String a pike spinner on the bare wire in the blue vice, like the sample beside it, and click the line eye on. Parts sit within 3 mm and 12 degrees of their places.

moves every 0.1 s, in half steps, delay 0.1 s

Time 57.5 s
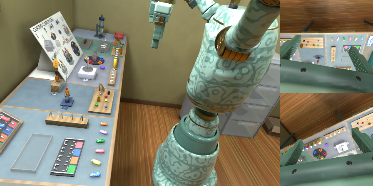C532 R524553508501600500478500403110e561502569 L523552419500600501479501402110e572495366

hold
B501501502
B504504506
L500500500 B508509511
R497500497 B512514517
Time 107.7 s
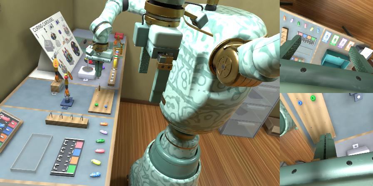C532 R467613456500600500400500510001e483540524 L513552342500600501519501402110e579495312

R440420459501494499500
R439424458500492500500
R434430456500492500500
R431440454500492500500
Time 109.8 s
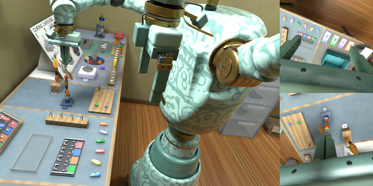C532 R437596437501600501400501499001e477531496 L513552342500600501519501402110e579495312

hold
hold
hold
R500502500
R501506501
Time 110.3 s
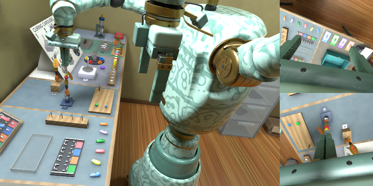C532 R437598437501600501400501499001e476532496 L513552342500600501519501402110e579495312

R501510501
R501512501
R500516500
R500522500
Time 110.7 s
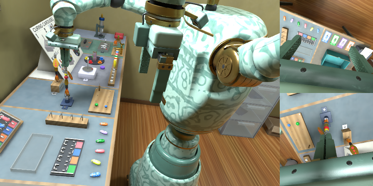C532 R437598437500600500400500499001e476532496 L513552342500600501519501402110e579495312

R500524500
R500524500500498497500
hold
hold
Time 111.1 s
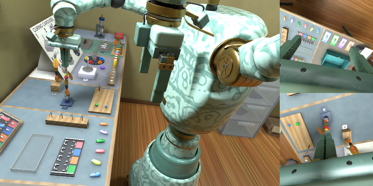C532 R437598437500600500400500499001e476532496 L513552342499600501519501402110e579495312

hold
R500510500
R500498500
R500496500500500500500
hold
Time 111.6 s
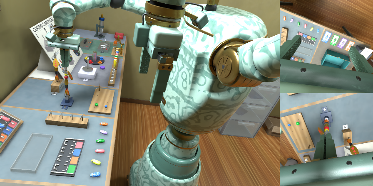C532 R437599437501600501400501498001e476532496 L513552342500600501519501402110e579495312

hold
hold
R500496500500500500529
hold
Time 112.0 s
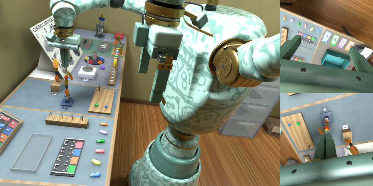C532 R437599437501600500400501498001e476532496 L513552342500600501519501402110e579495312

hold
hold
R501498501
R503484500
R504468501
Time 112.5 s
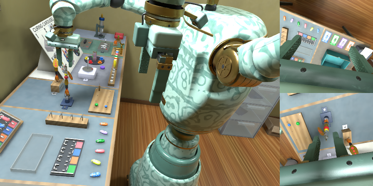C532 R437598437501600500400501498030e476532496 L513552342500600501519501402110e579495312

R513450501
R526442502
R550452502
R570470504
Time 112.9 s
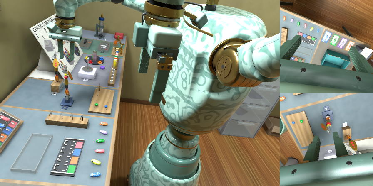C532 R440589437501600500400501498030e478526497 L512552342500600501519501402110e579495312

R570482504
R558488501
R543494501
R530496500
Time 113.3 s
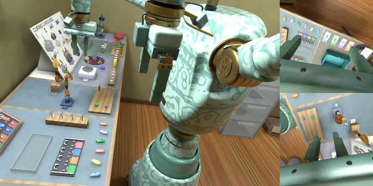C532 R453584437501600500400501498030e480522504 L513552342500600501519501402110e579495312

hold
R504498501
hold
hold
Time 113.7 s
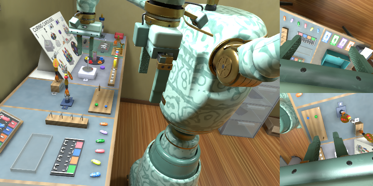C532 R457583437501600500400501498030e480522505 L513552342500600501519501402110e579495312

hold
hold
hold
hold
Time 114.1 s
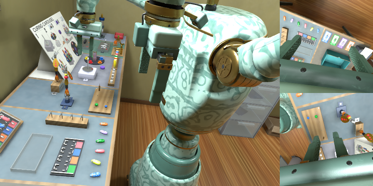C532 R457583437501600500400501498030e480522505 L513552342500600501519501402110e579495312

hold
hold
hold
hold
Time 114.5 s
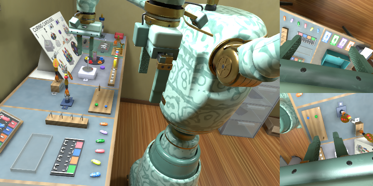C532 R457583437501600500400501498030e480522505 L513552342500600501519501402110e579495312

done
